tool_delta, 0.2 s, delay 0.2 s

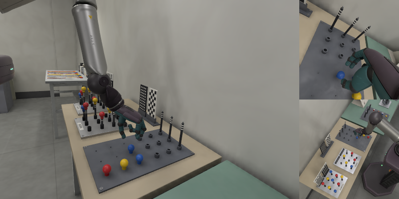R -52 304 535, 0 100 0, 97 0 23, 37, tips 15 21 124, 24 73 125, 7 73 125, -10 40 66, -22 39 60. Base. Camera 1208, 2 27 96, 100 -8 0

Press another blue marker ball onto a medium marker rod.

R495503510499500501501t500500500i500500500m500500500r500500500l500500500 B500500500
